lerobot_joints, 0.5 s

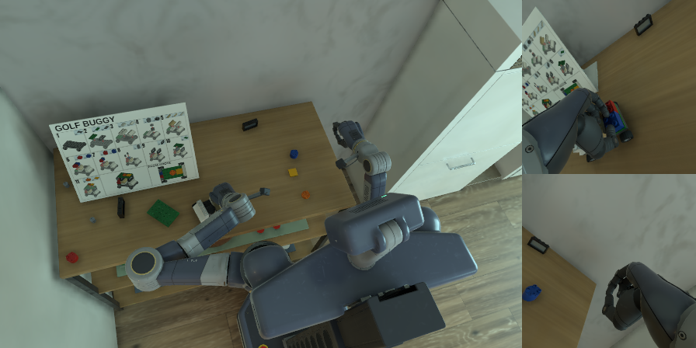R joints 14 24 -10 125 9 -81 -4, 521 -208 151, 50 0 -87, 86 9 50, 0, tips 17 40 106, 20 51 108, 7 44 67, -10 42 60, -22 40 55. L joints 69 87 -97 133 46 -80 82, 395 230 57, 0 0 -100, -97 -23 0, 7, tips 17 -31 107, 18 -62 108, 7 -44 67, -10 -41 60, -21 -40 54. Torso joints 430. Base. Camera -117 363 1268, 43 -20 -88, -28 -96 9
{"right_j1.pos": 14.5, "right_j2.pos": 23.8, "right_j3.pos": -10.2, "right_j4.pos": 125.3, "right_j5.pos": 9.3, "right_j6.pos": -81.5, "right_j7.pos": -3.5, "right_grip.pos": 0, "right_thumb_x.pos": 17.0, "right_thumb_y.pos": 40.0, "right_thumb_z.pos": 105.8, "right_index_x.pos": 20.0, "right_index_y.pos": 51.3, "right_index_z.pos": 107.9, "right_middle_x.pos": 6.7, "right_middle_y.pos": 44.2, "right_middle_z.pos": 67.5, "right_ring_x.pos": -10.0, "right_ring_y.pos": 41.6, "right_ring_z.pos": 60.4, "right_little_x.pos": -21.7, "right_little_y.pos": 40.3, "right_little_z.pos": 54.6, "left_j1.pos": 69.2, "left_j2.pos": 87.3, "left_j3.pos": -96.9, "left_j4.pos": 133.3, "left_j5.pos": 46.4, "left_j6.pos": -80.0, "left_j7.pos": 81.9, "left_grip.pos": 8, "left_thumb_x.pos": 17.2, "left_thumb_y.pos": -30.6, "left_thumb_z.pos": 106.8, "left_index_x.pos": 17.8, "left_index_y.pos": -62.2, "left_index_z.pos": 108.0, "left_middle_x.pos": 6.5, "left_middle_y.pos": -43.9, "left_middle_z.pos": 67.3, "left_ring_x.pos": -9.7, "left_ring_y.pos": -41.2, "left_ring_z.pos": 59.7, "left_little_x.pos": -21.4, "left_little_y.pos": -40.4, "left_little_z.pos": 54.2, "t1.pos": 430.1, "forward.pos": 0.0, "left.pos": 0.0, "turn_left.pos": 0.0}

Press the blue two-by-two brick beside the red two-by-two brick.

{"right_j1.pos": 14.5, "right_j2.pos": 23.8, "right_j3.pos": -10.2, "right_j4.pos": 125.3, "right_j5.pos": 9.3, "right_j6.pos": -81.5, "right_j7.pos": -3.5, "right_grip.pos": 0, "right_thumb_x.pos": 18.0, "right_thumb_y.pos": 41.5, "right_thumb_z.pos": 104.4, "right_index_x.pos": 19.4, "right_index_y.pos": 50.3, "right_index_z.pos": 107.3, "right_middle_x.pos": 6.7, "right_middle_y.pos": 44.2, "right_middle_z.pos": 67.2, "right_ring_x.pos": -10.2, "right_ring_y.pos": 41.8, "right_ring_z.pos": 60.4, "right_little_x.pos": -20.8, "right_little_y.pos": 40.1, "right_little_z.pos": 54.1, "left_j1.pos": 69.1, "left_j2.pos": 88.2, "left_j3.pos": -94.6, "left_j4.pos": 133.5, "left_j5.pos": 48.7, "left_j6.pos": -80.9, "left_j7.pos": 81.4, "left_grip.pos": 11, "left_thumb_x.pos": 17.1, "left_thumb_y.pos": -27.6, "left_thumb_z.pos": 106.8, "left_index_x.pos": 17.8, "left_index_y.pos": -64.2, "left_index_z.pos": 108.1, "left_middle_x.pos": 6.5, "left_middle_y.pos": -43.9, "left_middle_z.pos": 70.3, "left_ring_x.pos": -9.7, "left_ring_y.pos": -41.2, "left_ring_z.pos": 61.7, "left_little_x.pos": -21.4, "left_little_y.pos": -40.4, "left_little_z.pos": 56.2, "t1.pos": 430.1, "forward.pos": -0.1, "left.pos": 0.0, "turn_left.pos": 0.0}
